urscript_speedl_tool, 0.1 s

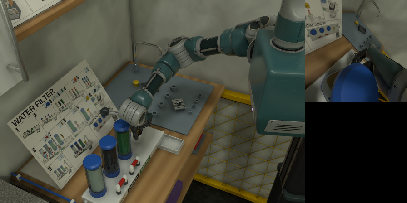R -72 880 878, 0 100 0, 18 0 98, 27, tips 15 25 124, 24 68 126, 7 68 125, -10 42 56, -22 42 51. Base. Camera 962, -1 64 77, 100 2 0

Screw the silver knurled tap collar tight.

speedl(in_tool([0.000, 0.000, 0.000, -0.08, 0.02, -0.15]), a=5)
rq_move(179)
set_thumb([0.000, 0.000, 0.000])
set_index([0.000, 0.000, 0.000])
set_middle([0.000, 0.000, 0.000])
set_ring([0.000, 0.000, 0.000])
set_little([0.000, 0.000, 0.000])
set_base([0.000, 0.000, 0.00])
